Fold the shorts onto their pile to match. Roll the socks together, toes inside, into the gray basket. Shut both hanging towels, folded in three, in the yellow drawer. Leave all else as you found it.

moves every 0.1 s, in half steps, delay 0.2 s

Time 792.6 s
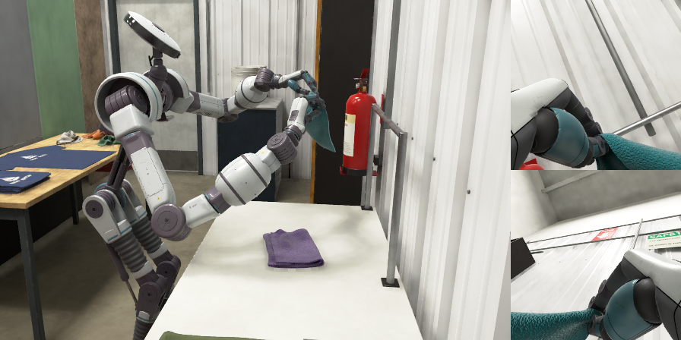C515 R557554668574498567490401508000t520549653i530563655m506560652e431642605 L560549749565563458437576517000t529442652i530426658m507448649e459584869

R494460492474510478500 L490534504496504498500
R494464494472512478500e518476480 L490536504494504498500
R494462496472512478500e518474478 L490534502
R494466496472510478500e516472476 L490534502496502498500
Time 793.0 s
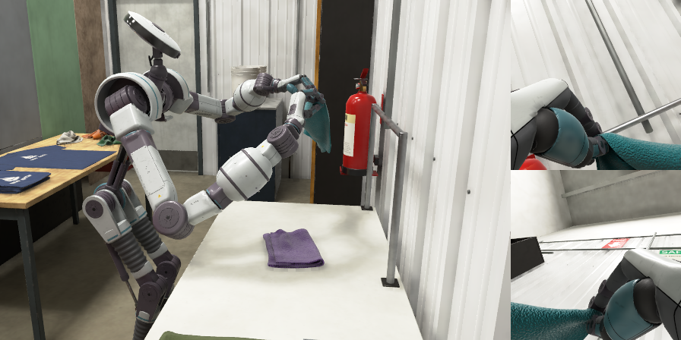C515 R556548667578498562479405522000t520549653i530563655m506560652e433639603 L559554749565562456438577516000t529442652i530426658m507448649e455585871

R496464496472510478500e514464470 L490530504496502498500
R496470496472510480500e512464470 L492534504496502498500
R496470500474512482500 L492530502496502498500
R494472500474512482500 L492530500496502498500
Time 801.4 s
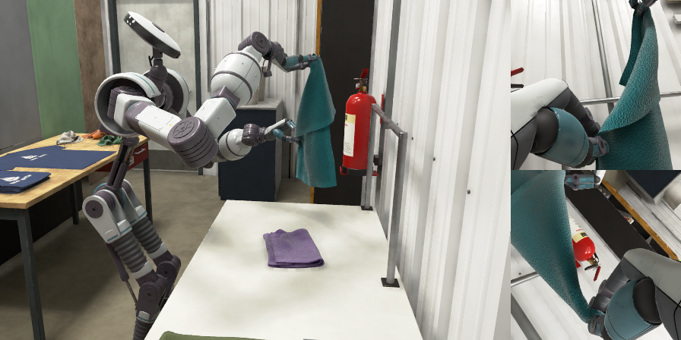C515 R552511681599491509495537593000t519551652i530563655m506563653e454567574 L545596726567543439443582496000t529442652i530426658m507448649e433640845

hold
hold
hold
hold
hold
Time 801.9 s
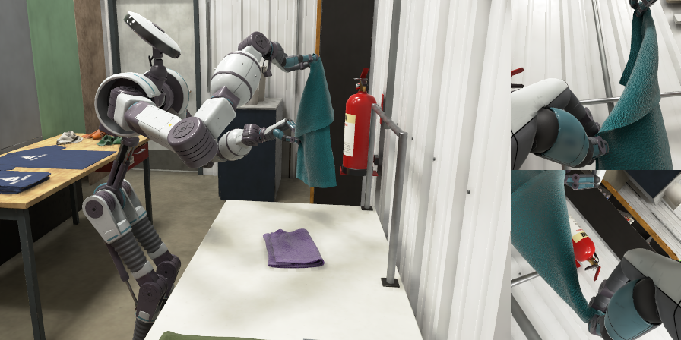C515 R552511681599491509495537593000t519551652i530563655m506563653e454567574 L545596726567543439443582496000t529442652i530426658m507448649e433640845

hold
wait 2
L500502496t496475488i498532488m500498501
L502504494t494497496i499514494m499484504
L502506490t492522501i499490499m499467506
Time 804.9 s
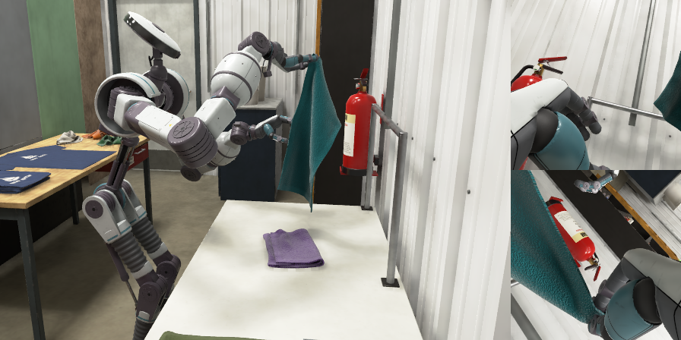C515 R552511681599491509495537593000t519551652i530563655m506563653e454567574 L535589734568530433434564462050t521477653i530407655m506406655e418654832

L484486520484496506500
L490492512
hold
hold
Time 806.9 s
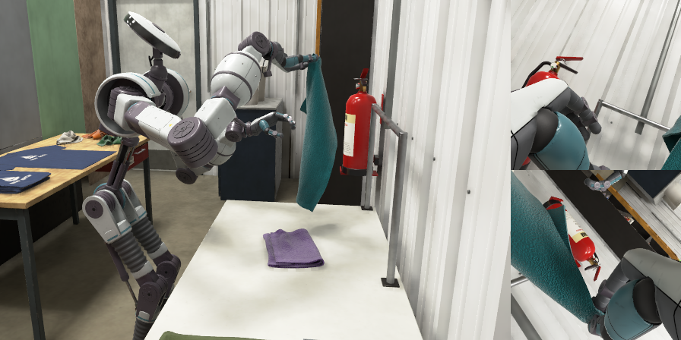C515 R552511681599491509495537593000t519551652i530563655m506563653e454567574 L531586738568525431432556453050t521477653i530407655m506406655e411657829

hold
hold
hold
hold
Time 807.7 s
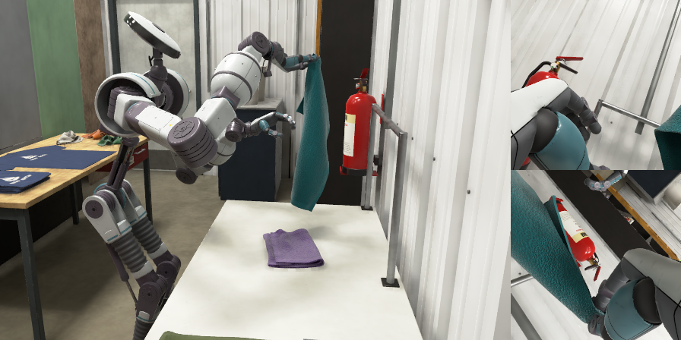C515 R552511681599491509495537593000t519551652i530563655m506563653e454567574 L531586738568525431432556453050t521477653i530407655m506406655e411657829

hold
hold
hold
hold
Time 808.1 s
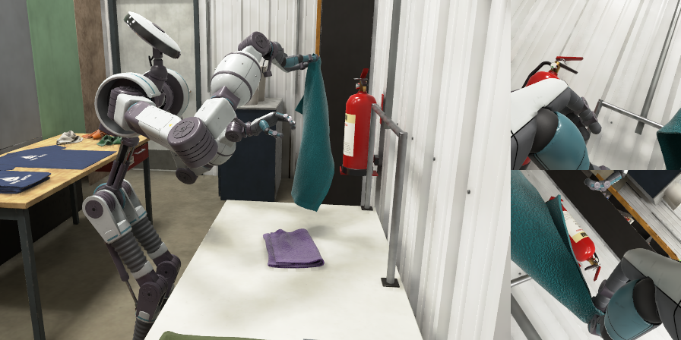C515 R552511681599491509495537593000t519551652i530563655m506563653e454567574 L531586738568525431432556453050t521477653i530407655m506406655e411657829

hold
hold
hold
hold
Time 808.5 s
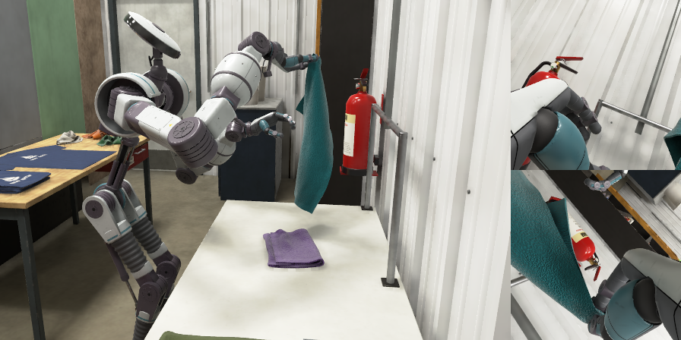C515 R552511681599491509495537593000t519551652i530563655m506563653e454567574 L531586738568525431432556453050t521477653i530407655m506406655e411657829

hold
hold
hold
hold
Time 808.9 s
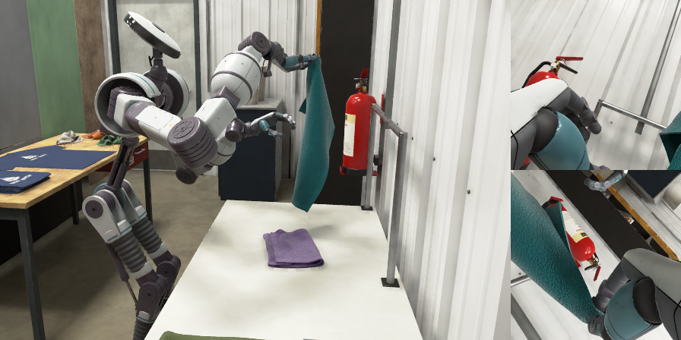C515 R552511681599491509495537593000t519551652i530563655m506563653e454567574 L531586738568525431432556453050t521477653i530407655m506406655e411657829

hold
hold
hold
hold
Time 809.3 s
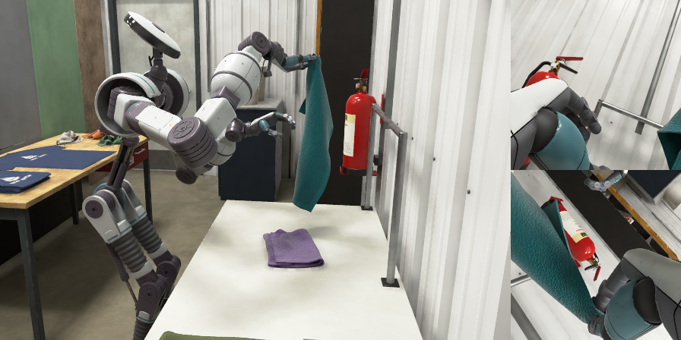C515 R552511681599491509495537593000t519551652i530563655m506563653e454567574 L531586738568525431432556453050t521477653i530407655m506406655e411657829

hold
hold
hold
hold
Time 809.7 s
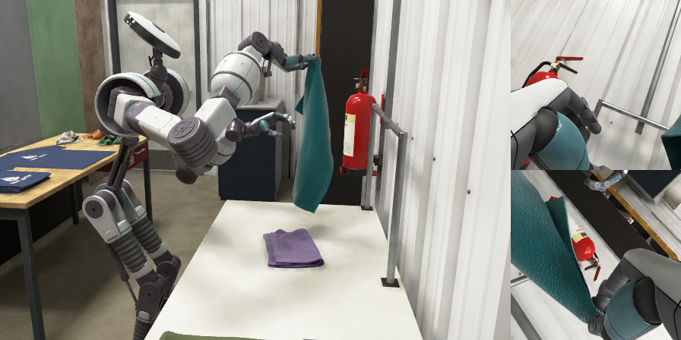C515 R552511681599491509495537593000t519551652i530563655m506563653e454567574 L531586738568525431432556453050t521477653i530407655m506406655e411657829

hold
hold
hold
hold
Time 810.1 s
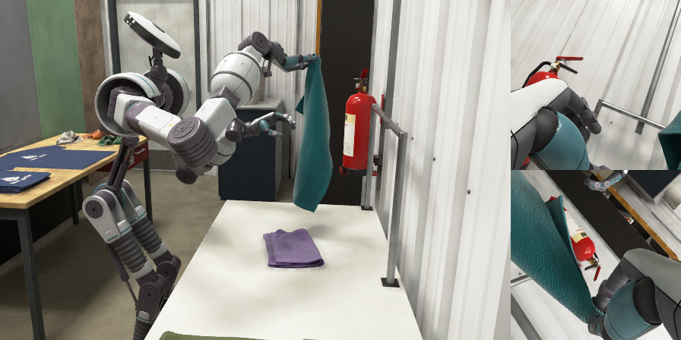C515 R552511681599491509495537593000t519551652i530563655m506563653e454567574 L531586738568525431432556453050t521477653i530407655m506406655e411657829

hold
hold
hold
hold
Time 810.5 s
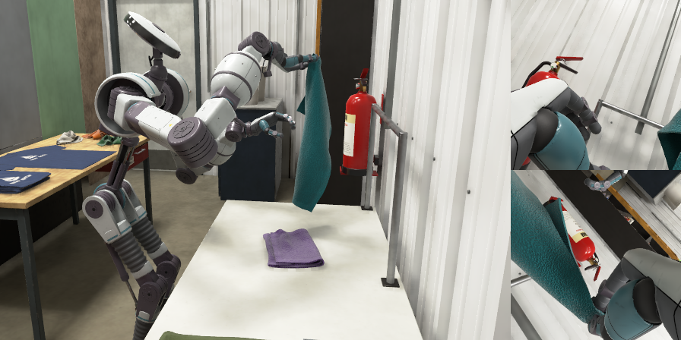C515 R552511681599491509495537593000t519551652i530563655m506563653e454567574 L531586738568525431432556453050t521477653i530407655m506406655e411657829

hold
hold
hold
hold
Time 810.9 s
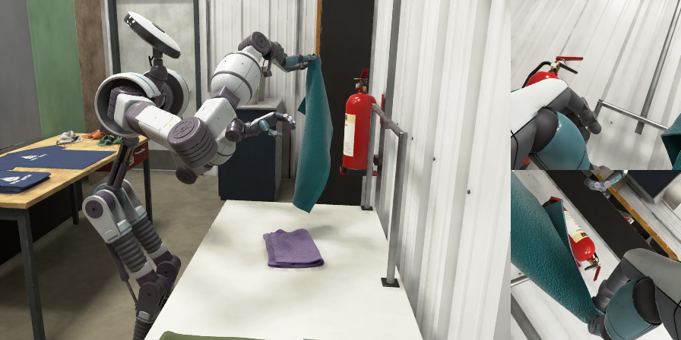C515 R552511681599491509495537593000t519551652i530563655m506563653e454567574 L531586738568525431432556453050t521477653i530407655m506406655e411657829

hold
hold
hold
hold
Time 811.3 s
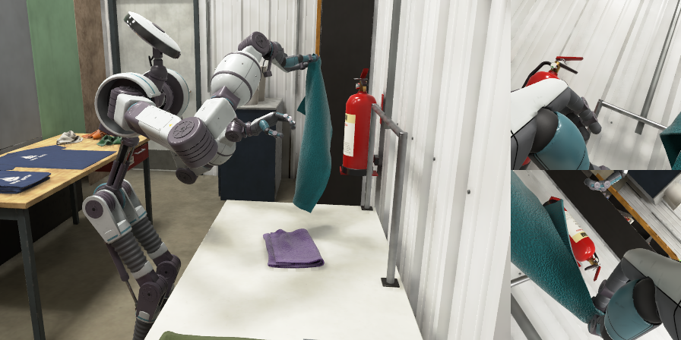C515 R552511681599491509495537593000t519551652i530563655m506563653e454567574 L531586738568525431432556453050t521477653i530407655m506406655e411657829

hold
hold
hold
hold
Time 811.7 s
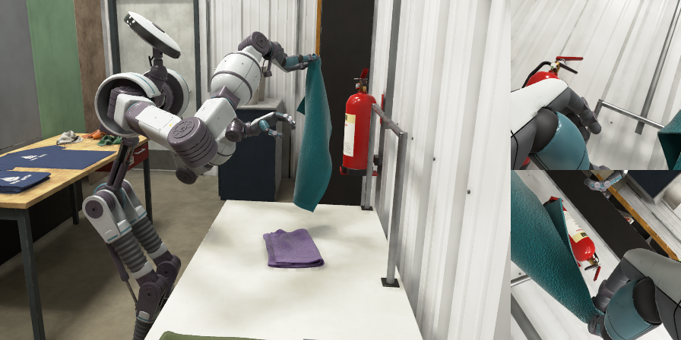C515 R552511681599491509495537593000t519551652i530563655m506563653e454567574 L531586738568525431432556453050t521477653i530407655m506406655e411657829

hold
hold
hold
hold
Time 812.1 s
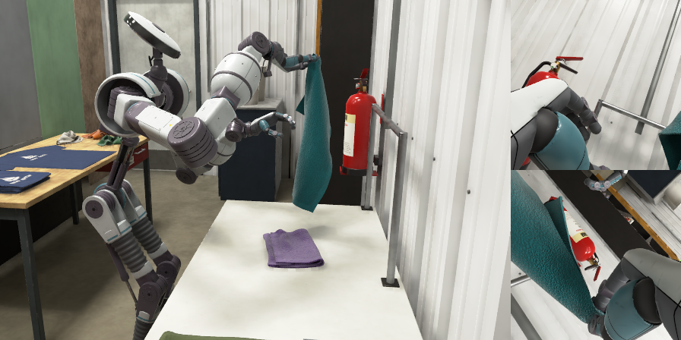C515 R552511681599491509495537593000t519551652i530563655m506563653e454567574 L531586738568525431432556453050t521477653i530407655m506406655e411657829

hold
hold
hold
hold
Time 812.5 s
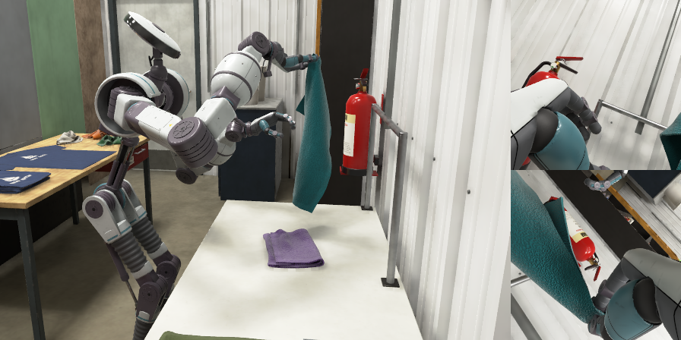C515 R552511681599491509495537593000t519551652i530563655m506563653e454567574 L531586738568525431432556453050t521477653i530407655m506406655e411657829

hold
hold
hold
hold
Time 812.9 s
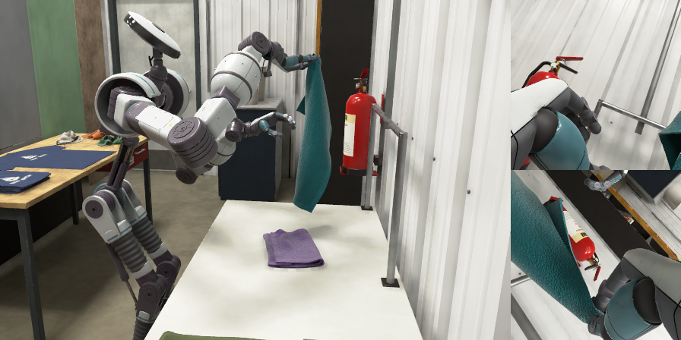C515 R552511681599491509495537593000t519551652i530563655m506563653e454567574 L531586738568525431432556453050t521477653i530407655m506406655e411657829

hold
hold
hold
R502498500 L502498500e506496506
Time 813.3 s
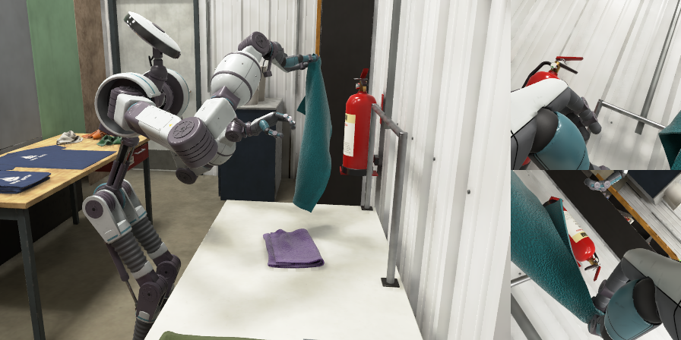C515 R552511681599491509495537593000t519551652i530563655m506563653e454567574 L531586738568525431432556453050t521477653i530407655m506406655e411657829

R504498500 L504498498 B498500500
R506500500 L508500498 B497500500
R508500498 L508500498 B495500500
R508498498 L508498500 B494500500
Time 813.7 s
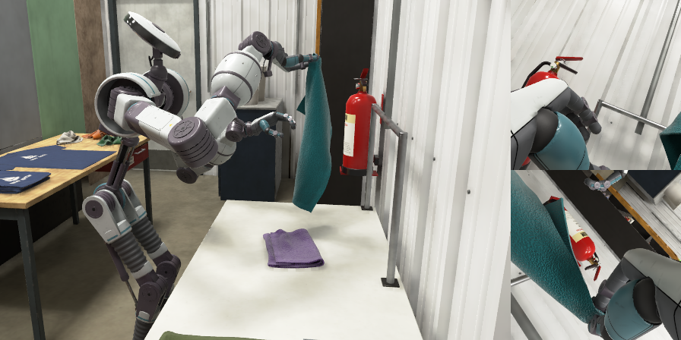C515 R552511681599491509495537593000t519551652i530563655m506563653e454567574 L532586738568525431432556453050t521477653i530407655m506406655e412657830

R512500498 L512498498 B493500500
R514500498 L514500498 B493500500
R518500496 L518500498 B492500500
R520500496 L520502498 B490500500
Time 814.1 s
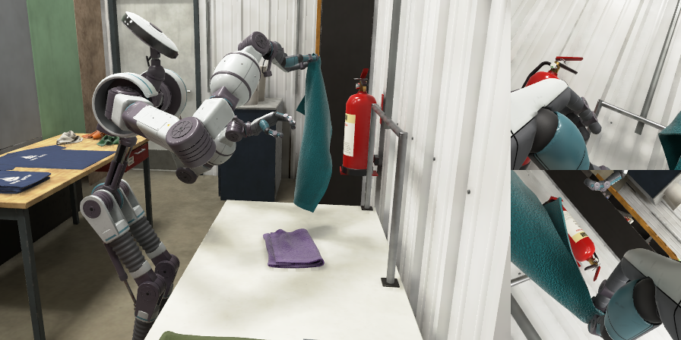C515 R552511682599491509495537593000t519551652i530563655m506563653e453568575 L532585738568525431432556453050t521477653i530407655m506406655e412657830

R520500498 L522500498 B489500500
R520498498 L520498498 B488500500
R522498498 L522498498 B487500500
R526500496 L526502496e522494500 B487500500
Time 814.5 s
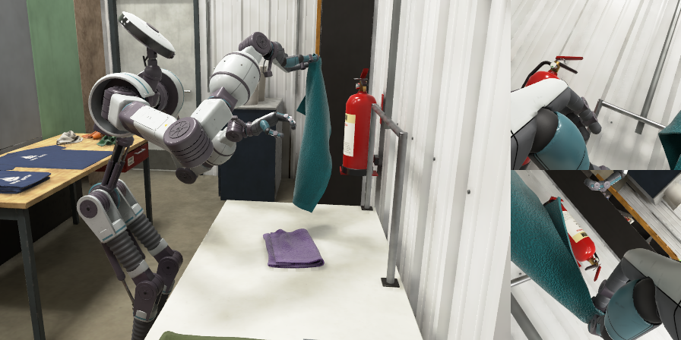C515 R552511681599491509495537593000t519551652i530563655m506563653e451568577 L532586738568525431432556453050t521477653i530407655m506406655e411657829

R528500496 L528500496 B486500500
R530500496 L530500496 B485500500
R532502496e508494506 L530500496 B484500501
R530498494e508494506 L530498496 B484500501
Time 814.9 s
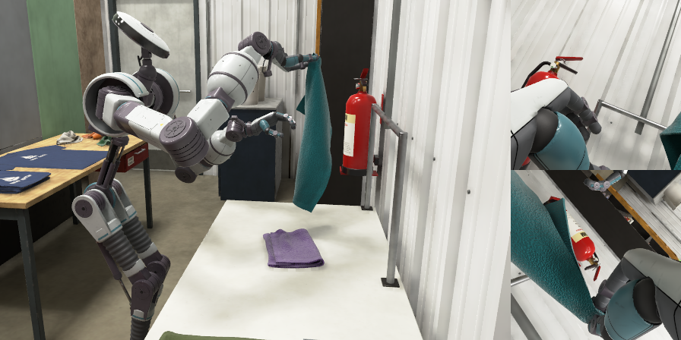C515 R552511681599491509495537593000t519551652i530563655m506563653e447568579 L532586738568525431432556453050t521477653i530407655m506406655e410656829

R530498494 L532500496 B484500500
R532502496 L534502497 B483500500
R536502497 L534502496 B482500500
R534498494 L534500496 B482500500
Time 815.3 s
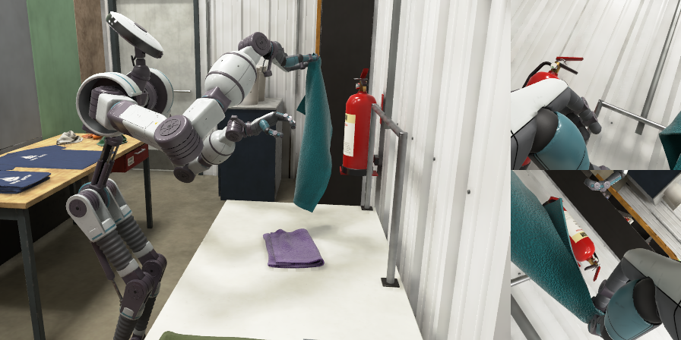C515 R552511682599491509495537593000t519551652i530563655m506563653e443567582 L532586739568525431432556453050t521477653i530407655m506406655e409655828

R534498495 L534498497 B482500500
R534500494 L534500494e530492494 B482500500
R536502497 L536500495 B481500500
R536500495 L538500497 B481500500
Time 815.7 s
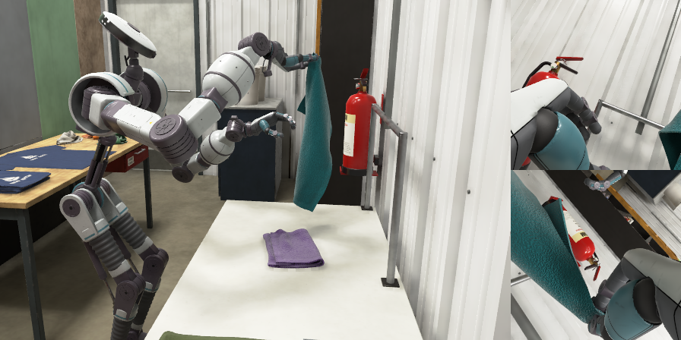C515 R552511682599491509495537593000t519551652i530563655m506563653e439567585 L532586739568525431432556453050t521477653i530407655m506406655e407655827

R534498496 L536498497 B481500500
R534498496 L534500496 B482500501
R536500495e512490512 L534500494 B482500501
R536500495 L536502497 B482500500
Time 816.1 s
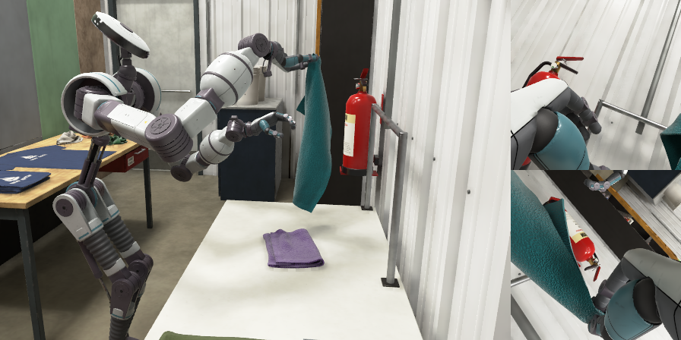C515 R552511682599491509495537593000t519551652i530563655m506563653e434567589 L531586739568525431432556453050t521477653i530407655m506406655e405653827

R534500495 L534500497 B482500500
R532500497 L532500497 B483500500
R532500496 L532498496 B484500500
R532500497 L532500497e524492494 B484500500
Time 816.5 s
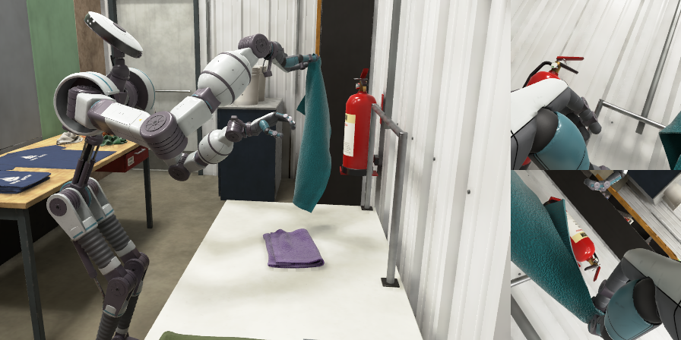C515 R552511682599491509495537593000t519551652i530563655m506563653e430566593 L531586739568525431432556453050t521477653i530407655m506406655e402652825

R532502495 L532500497e524492496 B484500500
R528500496 L530502496 B485500500
R526498496 L526498496 B486500500
R524498496 L524500496 B487500500
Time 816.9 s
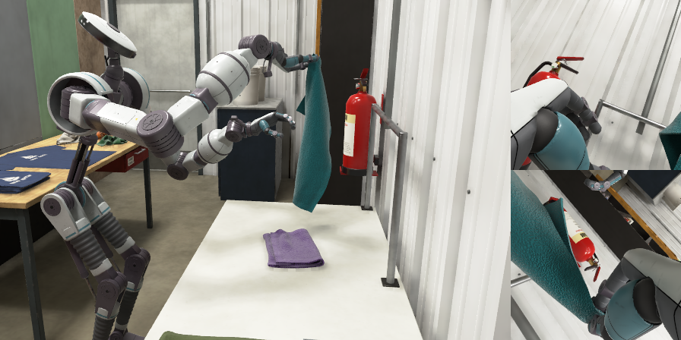C515 R552511682599491509495537593000t519551652i530563655m506563653e426566597 L531586739568525431432556453050t521477653i530407655m506406655e401651825

R526500496 L524502498 B487500500
R524500496 L524500498 B488500500
R520500498 L522498498 B489500501
R518500498 L518500498 B490500500
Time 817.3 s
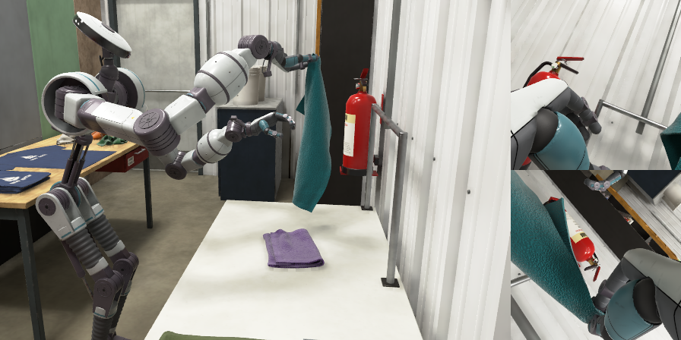C515 R552511682599491509495537593000t519551652i530563655m506563653e423565601 L531586739568525431432556453050t521477653i530407655m506406655e399650824

R516500498 L516502498 B491500500
R516500498 L516500498 B492500500
R514500498 L514500498 B494500500
R512500498 L512500498 B495500500
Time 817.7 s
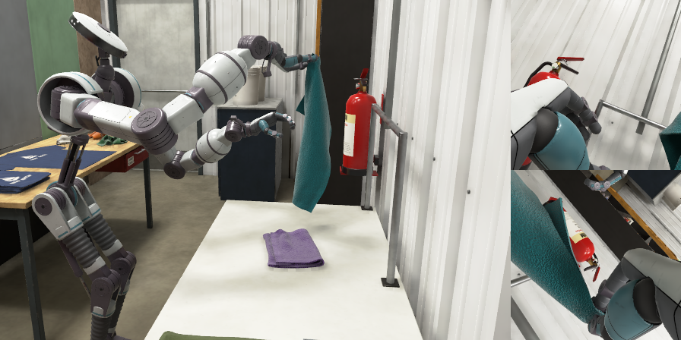C515 R551511682599491509495537593000t519551652i530563655m506563653e421565603 L531586739568525431432556453050t521477653i530407655m506406655e397649823

R508500498 L508500500 B496500500
R506500498 L506500500 B497500500
B498500500
R502500500 L502500500
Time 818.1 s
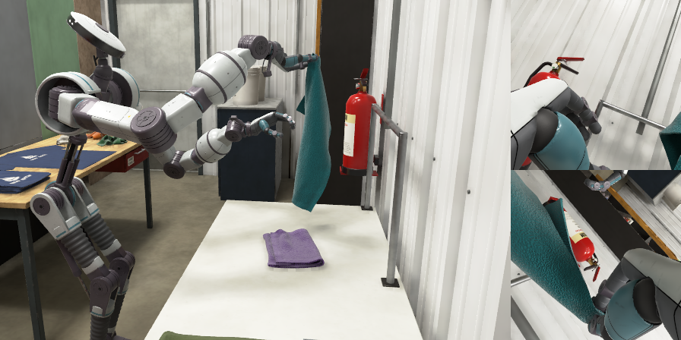C515 R551511682599491509495537593000t519551652i530563655m506563653e419564605 L531586739568525431432556453050t521477653i530407655m506406655e397648822

hold
hold
hold
hold
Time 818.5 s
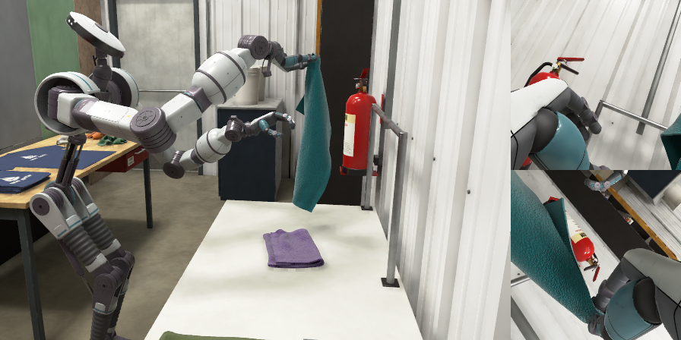C515 R551511682599491509495537593000t519551652i530563655m506563653e419564605 L531585739568525431432556453050t521477653i530407655m506406655e396648822

hold
L496492490496498502500t500497500i500502500m500501500
L494484480492498506500t500495500i500505500m500505500
L492478474492496510500t500495499i500503499m500502499
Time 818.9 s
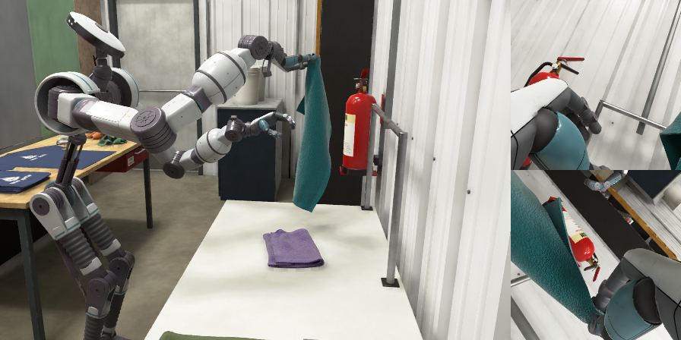C515 R551511682599491509495537593000t519551652i530563655m506563653e419564605 L531585739568525432432556453050t521477653i530407655m506406655e396648822

L490474478492496510500t501488498i500507498m500504499
L488470478492496510500t500501500i500501500m500501500
L488470480492494512500t500497500i500504500m500502500
L488468476492494514500t499504501i500498501
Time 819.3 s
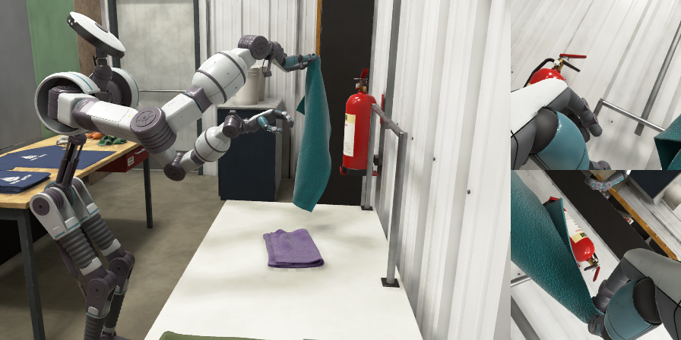C515 R551511682599491509495537593000t519551652i530563655m506563653e419564605 L529581735568525431430549448035t522468652i530414654m506411654e399649816

L488468474492494514500e527494458
L489466470490494514500e529492454
L488466472490492514500
L491466470490492514500
